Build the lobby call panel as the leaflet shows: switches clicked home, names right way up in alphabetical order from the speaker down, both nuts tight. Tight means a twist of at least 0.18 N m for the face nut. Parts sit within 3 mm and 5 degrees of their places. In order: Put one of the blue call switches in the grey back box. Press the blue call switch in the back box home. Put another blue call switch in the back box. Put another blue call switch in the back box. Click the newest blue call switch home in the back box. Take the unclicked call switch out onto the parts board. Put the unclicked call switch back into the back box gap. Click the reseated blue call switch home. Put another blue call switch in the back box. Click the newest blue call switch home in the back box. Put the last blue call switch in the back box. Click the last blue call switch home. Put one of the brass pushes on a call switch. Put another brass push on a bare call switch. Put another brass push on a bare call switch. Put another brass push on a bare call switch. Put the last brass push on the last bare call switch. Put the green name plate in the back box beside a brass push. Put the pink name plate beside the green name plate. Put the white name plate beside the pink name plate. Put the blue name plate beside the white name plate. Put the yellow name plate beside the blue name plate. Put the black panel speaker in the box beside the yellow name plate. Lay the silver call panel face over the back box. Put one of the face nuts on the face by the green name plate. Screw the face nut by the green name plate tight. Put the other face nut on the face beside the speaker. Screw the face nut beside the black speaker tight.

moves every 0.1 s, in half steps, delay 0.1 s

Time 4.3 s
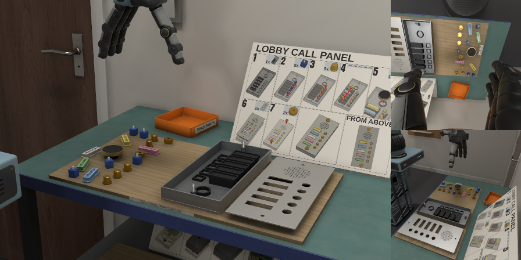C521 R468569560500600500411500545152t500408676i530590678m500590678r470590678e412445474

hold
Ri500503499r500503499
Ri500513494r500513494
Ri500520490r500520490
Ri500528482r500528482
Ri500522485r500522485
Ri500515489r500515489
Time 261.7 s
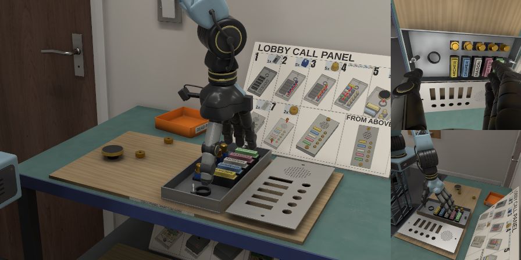C521 R514620527505599510546489588152t500409676i530589678m500588678r470589680e442462489

R455488525498536500500t500511500i500490500m500490500r500492499
R443492531498546500500t500509499i500490500m500489500r500492499
R441496533498550502500t500507500i500490500m500489500r500491500
R439498533498552502500t500506500i500489500m500489500r500490500
R440498535498552502500t500506500i500488500m500489500r500489500
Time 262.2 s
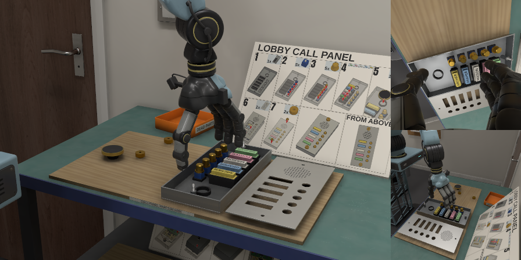C521 R503617534507599507573490567123t500424676i530572678m500570678r470573678e430460498

R438500535498554502500t500507500i500488500m500489500r500489500
R438500535498554502500t500508499i500488500m500488500r500489500
R434500538498554502500t500508499i500489500m500488500r500489500
R432500538498556502500t500509499i500489500m500490500r500488500
R432502538498560504500t500509500i500495500m500495500r500489500
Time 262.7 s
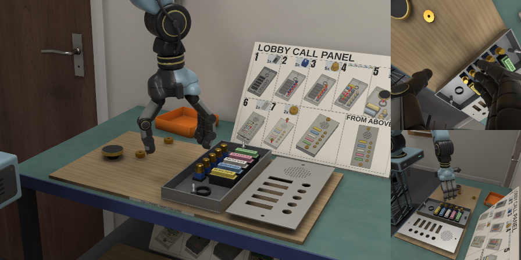C521 R486617544508600502597492522096t500434676i530555678m500553678r470557678e414459508

R430502540500562504500t500510500i500495500m500496500r500495500
R426500543500564504500t500511500m500498500r500496500
R421500546500566502500t500511500
R419502546500570502500t500501500i500497500m500498500r500497500e418518536
R419510546500570504500t500501500i500499500m500499500r500499500
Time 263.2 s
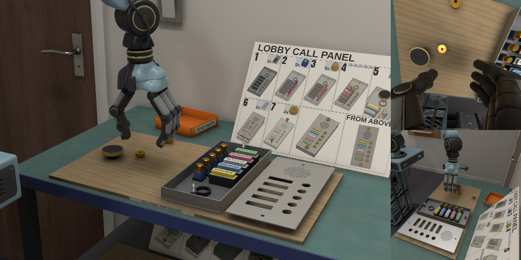C521 R467617555505600498593495463077t500447676i530547678m500547678r470547678e395462518

R423520543500566504500t500502500
R436528536502556502500i500499500m500499500r500499500
R453534526502542502500t500505500i500498500m500498500r500498500
R472530515500526502500t500502500i500501500m500501500r500501500
R487522510500512502500i500501500m500501500r500501500
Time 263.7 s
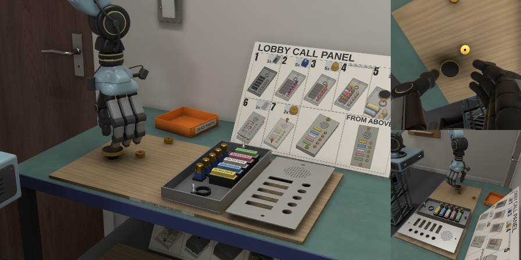C521 R448623566502600498558497419072t500450676i530546678m500546678r470546678e379468527

R494512503502504500500
R498504500502502500500
hold
hold
hold
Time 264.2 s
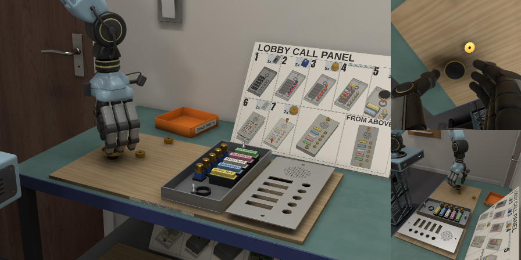C521 R446626568502600498553497415072t500451676i530546678m500546678r470546678e378470530

R500502500
R500508500
R500516500
R500520500
R500520502
R502518500
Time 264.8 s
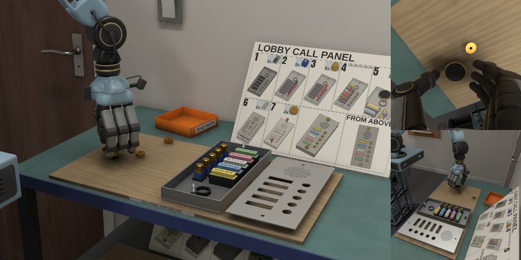C521 R446629568501600498553498415072t500451676i530546678m500546678r470546678e379472531

R500514500
R500508500
hold
hold
R500500500
hold
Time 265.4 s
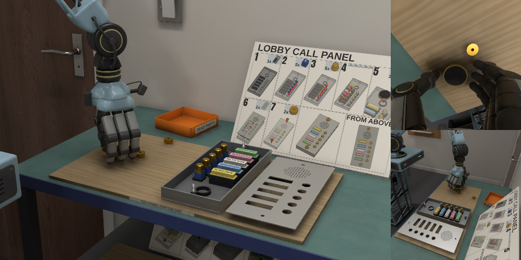C521 R446632568501600498553498415072t500451676i530546678m500546678r470546678e380474533

Rt500502500i500498500m500498500r500498500
Rt500505500i500495500m500495500r500495500
hold
Rt500505500i500495500m500495500r500495500
Rt500505500i500495500m500495500r500495500
Rt500505500i500495500m500495500r500495500
Rt500505500i500495500m500495500r500495500
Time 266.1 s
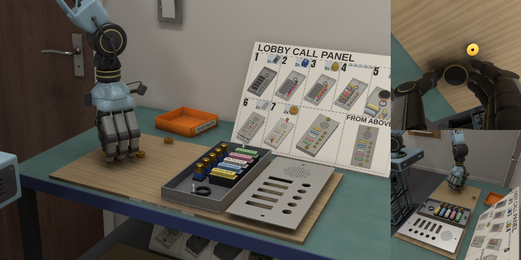C521 R446632568501600498553498415062t500455676i530541678m500541678r470541678e380474533

Rt500505500i500495500m500495500r500494500
Rt500505500i500495500m500494500r500494500
Rt500500499i500495500m500499500r500494500
Rt500499500i500495500r500494500
Ri500495500r500494500
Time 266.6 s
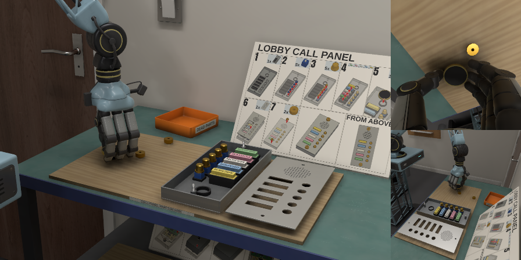C521 R446632568501600498553498415053t500460676i530534678m500536679r470533678e380474533

Ri500495500r500494500
Ri500495500r500494500
Ri500495500r500494500
Ri500495500r500494500
Ri500495500r500494500
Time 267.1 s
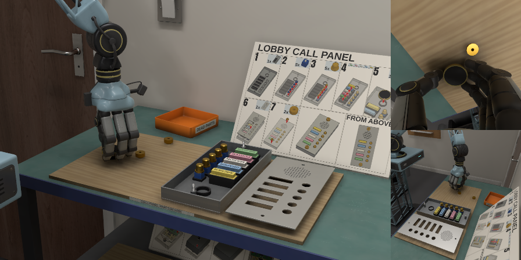C521 R446632568501600498553498415055t500459676i530526678m500537679r470524678e380474533

Ri500495500r500499500
Ri500495500
Ri500495500
Ri500495500
Rt500503499i500499499m500498499r500497499
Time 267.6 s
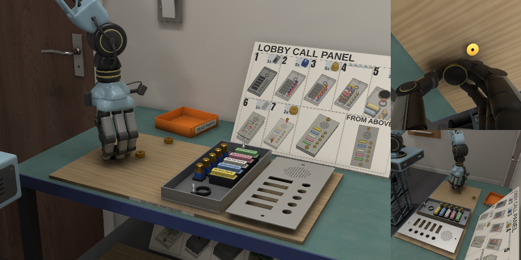C521 R446632568501600498553498415055t500458676i530520678m500537679r470522679e380474533

Rt500507499i500498499m500496499r500495499
Rt500511498i500497498m500494499r500493498
Rt500511498i500496498
R500494498t500511498i500495498m500494499
R502484498r500494498
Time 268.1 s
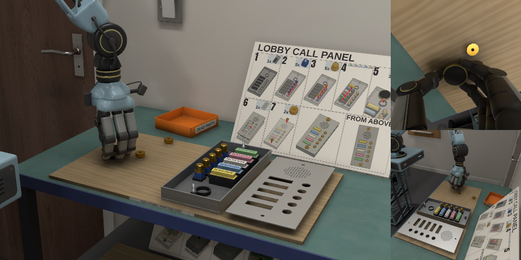C521 R446633568501600498553498415052t500460676i530519678m500535678r470520678e380474533

R509468491500496500500
R522456481500494500500
R540450465502490498500
R555452451502486498500
R569466438502482496500
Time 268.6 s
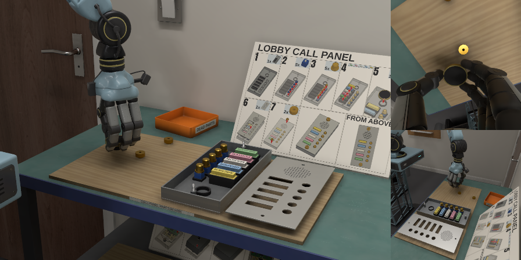C521 R451624564502600499557498418052t500460676i530519678m500535678r470520678e382468526

R579482432502480496500
R582492428502480496500
R584496426504478496500e565484470
R580498426504478498500e562490477
R576500431504480498500e560494477
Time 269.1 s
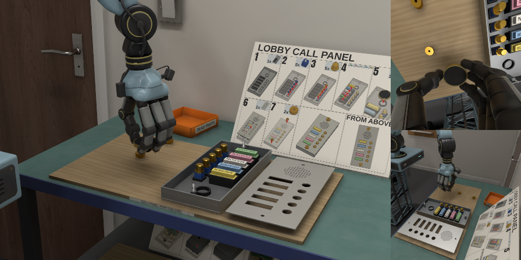C521 R471618545506600502571497430052t500460676i530519678m500535678r470520678e397461516

R578500430504480496500e553500486
R582500428504480496500e548508498
R577508433504480496500e556512497
R569518440504482496500
R556524449502486498500
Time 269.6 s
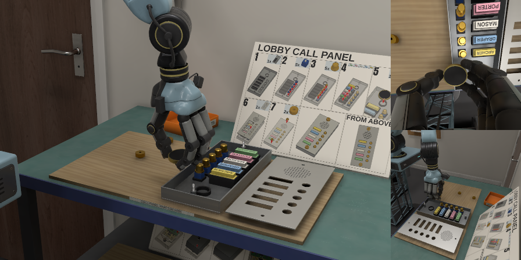C521 R492619525507599507584498445052t500460676i530519678m500535678r470520678e413461512

R542530461502490498500
R525528477502494498500
R513518488
R504508496
R500504500500500500500
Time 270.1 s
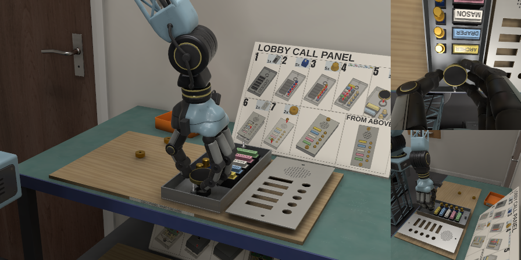C521 R502626516508599509588497453052t500460676i530519678m500535678r470520678e427464509

hold
hold
hold
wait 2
R500504502
R500508504
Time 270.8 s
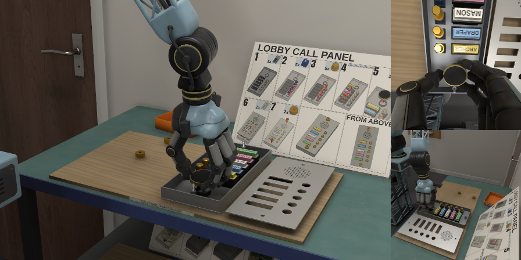C521 R502627516508599509588497453052t500460676i530519678m500535678r470520678e427465509

R500508504
R500506502
R500504500
R500504498
hold
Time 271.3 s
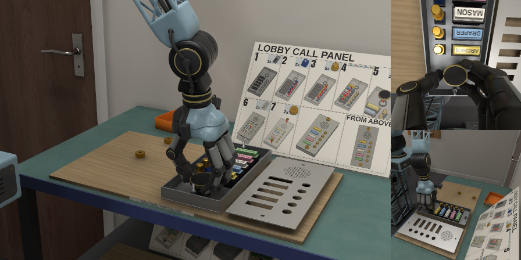C521 R502629516508599509588497452052t500460676i530519678m500535678r470520678e429466510

hold
R500500500
R500500498
hold
R498500498
R500502502494500503500
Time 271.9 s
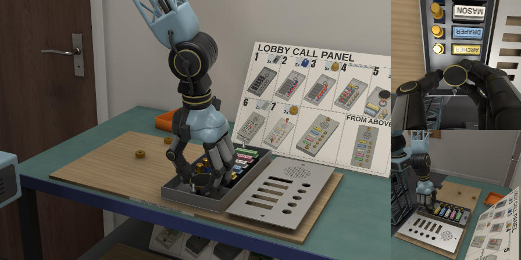C521 R502629516508599509588497453052t500460676i530519678m500535678r470520678e429466510

R503504506489500505500
R503504508485500508500
R503504506485500508500
R500506504
R500508502
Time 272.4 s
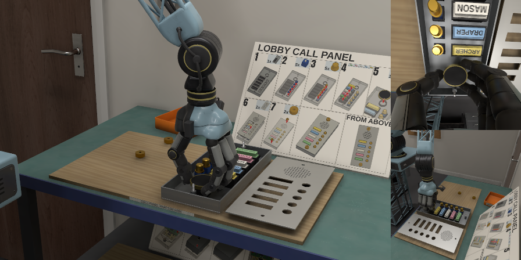C521 R503630517503600500588498453051t500460676i530519678m500535678r470520678e426471519

hold
hold
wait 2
Rt500505499i500498500m500497499r500497499
R500502500t500501500i500499500m500499500r500499500
Rt500499500i500501500m500501500r500501500
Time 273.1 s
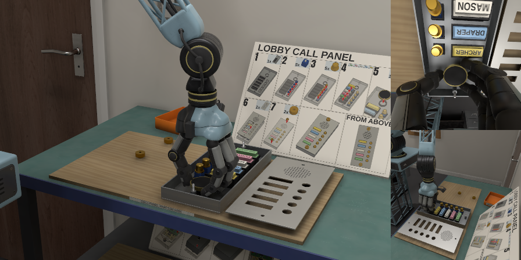C521 R503631517502600499588497453052t500460676i530519678m500536678r470520678e426472521

Rt500499500
Rt500499500i500502500m500501500r500501500
Rt500499500m500502500r500502500
Rt500495500i500506500m500505500r500506500
Rt500490500i500515500m500508500r500514500
Rt500489500i500520500m500510500r500520499
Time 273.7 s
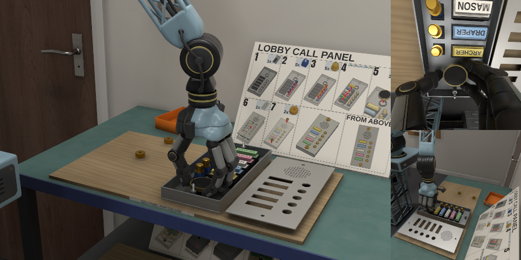C521 R503631517502600499588497453057t500458676i530522678m500538678r470523678e427472521

Rt500490500i500521500m500510500r500520500
Rt500495500m500506500
Rt500498500m500502500r500507500
Rt500501500m500499500
Rt500502500m500498500
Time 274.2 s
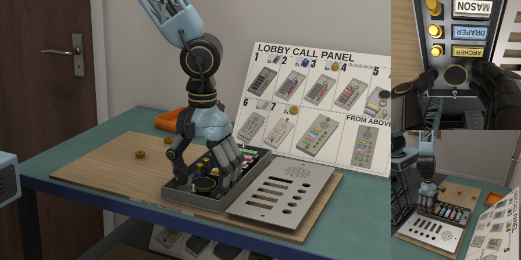C521 R503631517502600499588497453079t500447676i530545678m500549678r470546678e427472521

R500498500t500503500m500497500
R500494500t500503500m500498500
R500488500t500503500
R500482500
R500476500
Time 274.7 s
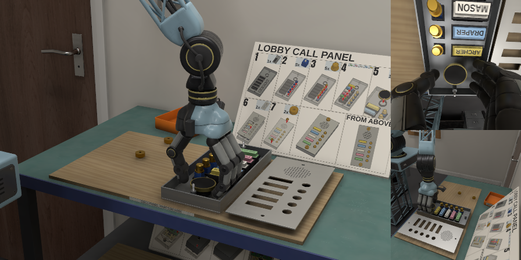C521 R503629517502600499588497453074t500450676i530546678m500547678r470547678e426472520

R500474500
R500478500
R500484500
R500492500
R500496500
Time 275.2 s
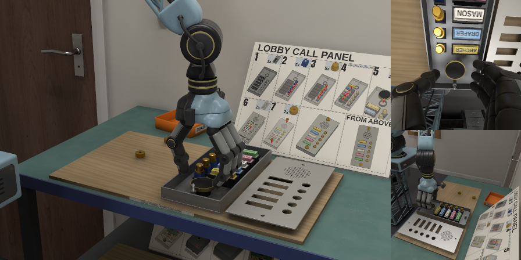C521 R503624517502600499588497453073t500450676i530546678m500547678r470547678e423469518

hold
hold
hold
R504496502500492500500t500497500i500504500m500504500r500504500
R510490503500480500500t500493500i500508500m500507500r500507500
R523484503500460500500t500490500i500511500m500510500r500510500e511494487
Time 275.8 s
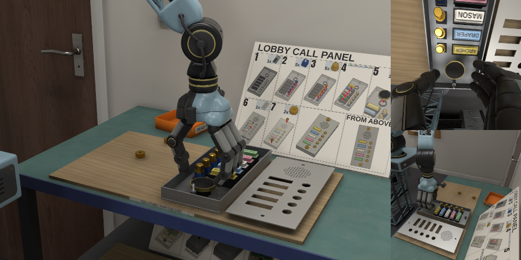C521 R503623517502600499590497457075t500450676i530548678m500548678r470548678e422468518

R533482506500440500500t500488500i500512500m500511500r500512500
R541486509500422500500t500488500i500512500m500512500r500512500
R547490509500412500500t500487500i500512500m500512500r500512500
R551494508500406500500t500487500i500512500m500512500r500512500
R552498510500406500500t500487500i500512500m500512500r500512500
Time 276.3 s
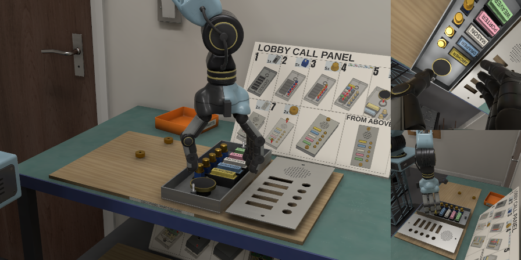C521 R514619519502600500597498523108t500434676i530565678m500565679r470565678e430467511

R552500510500406500500t500489500i500511500m500512500r500512500
R552500510500406500500t500489500i500511500m500512500r500511500
R552500510500406500500t500490500i500511500m500511500r500511500e549514472
R552498510500408500500t500487499i500511499m500511499r500511499e547516472
R550498510502408500500t500492501i500509500m500508500r500508500e549516470
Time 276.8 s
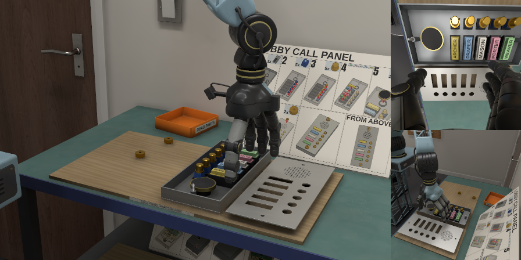C521 R527619521501600501550499587139t500419677i530581678m500582679r470581679e444469501

R552500510502406500500m500505500r500505500
R552502510500406500500t500495499m500502500
R552500510500406498500t500497499r500501500
R550502510502408498500
R547506509502410500500
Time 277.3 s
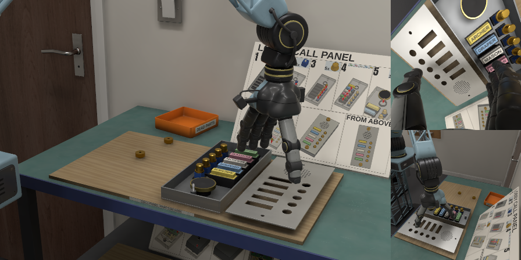C521 R542619524499600501455499589152t500409676i530591678m500590678r470591678e458474493

R545512509500420500500
R537516508500434498500
R523514505500456498500
R510510503502476500500
R504506502
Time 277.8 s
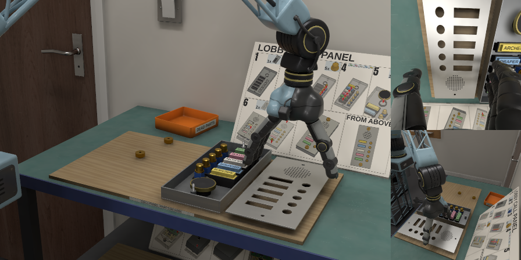C521 R551623525498600500412499547152t500407676i530590678m500590678r470591678e469482487

R502502500500498498500
hold
hold
hold
R490500497503500506500
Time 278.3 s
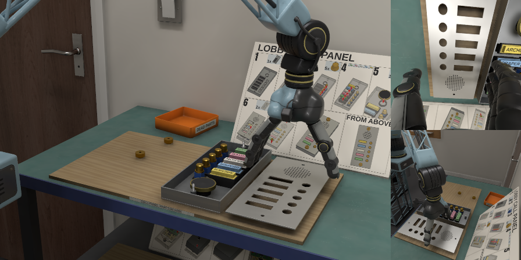C521 R552623526499600500411499545152t500407676i530590678m500590678r470591678e470482486

R477500497505500509500
R461498494508502515500
R447498494511502523500e507494471
R449502492511502523500
R457508493508500519500
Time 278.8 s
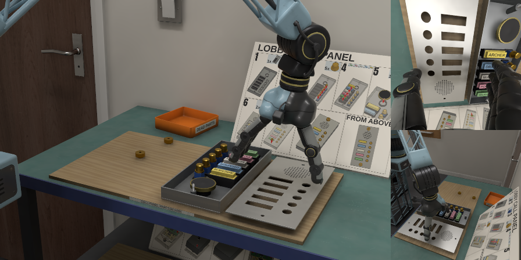C521 R542623525486599507412484545152t500407676i530590678m500590678r470591678e471481482

R471512495506500513500
R488514497
R496512500
R498510500
hold
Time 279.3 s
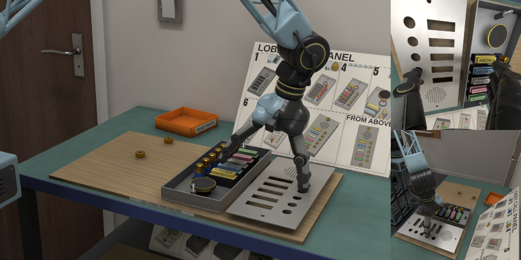C521 R537625524480597510413477545152t500407675i530590678m500590678r470591678e473482478

R500506500502500504500
R500506500
hold
R500506500t500501501
R500498500503500508500
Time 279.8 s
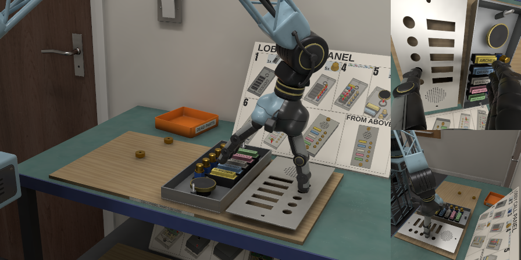C521 R537626524480597511413478545152t500407675i530590678m500590678r470591678e473482478

R502490500505500511500
R502486498508500515500
R502484498508500517500
R502488500508500515500
R502494498505500511500
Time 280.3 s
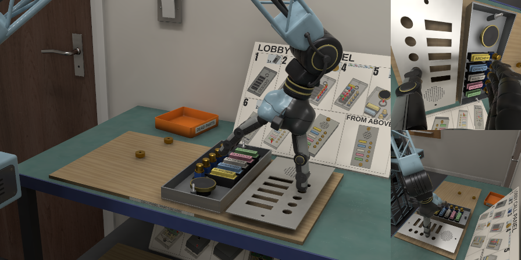C521 R537622524470594516416466543152t500408676i530590678m500590678r470591678e476484475

R502500498
R500504500
hold
hold
Rt500499499
hold
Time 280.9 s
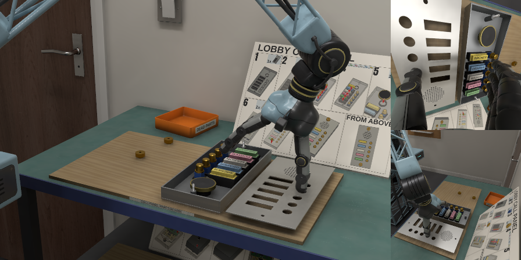C521 R537622524467593517418463543152t500408676i530590678m500590678r470591678e478486473

hold
R502502500
R506502497
R509500495
R513500494
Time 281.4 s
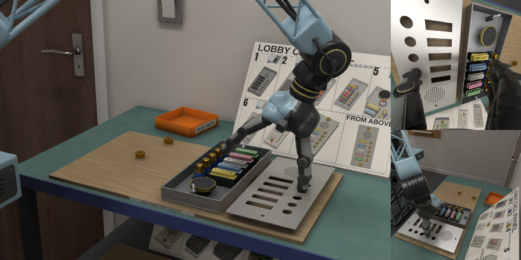C521 R538623523467593517418463543152t500407676i530590678m500590678r470591678e479487473

R517500492
R517500492t500499500
R513500492
R509500495
hold
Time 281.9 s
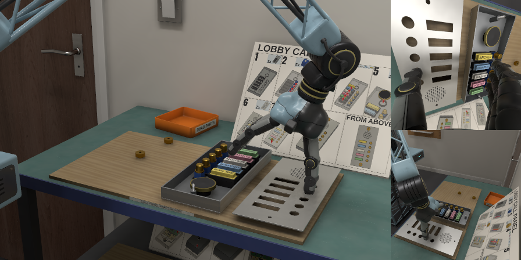C521 R542623522467593517418463543152t500409677i530590678m500590678r470591678e480488472

R502496500t500498499
R502492500497500494500
R506488497495500489500t500497499
R513492492490500481500
R525498487487500473500t500499500
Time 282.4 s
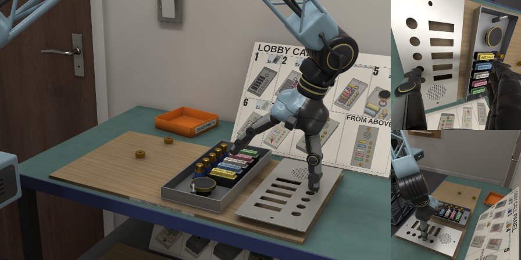C521 R543621521472595515416469544152t500406676i530590678m500590678r470591678e479486473

R530506484484500468500t500501500
R532508482484500468500t500502500
R525508487487500475500
R517506492492500483500
R509502495495500491500
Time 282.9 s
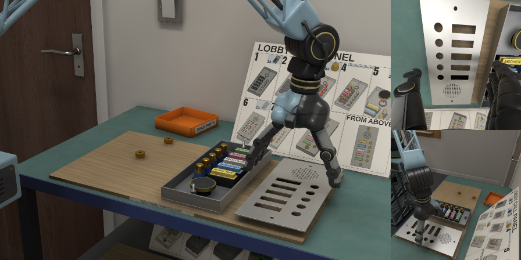C521 R551623516496600502411495546152t500408676i530590678m500590678r470591678e471481480

hold
hold
hold
hold
R498506500
R498512500
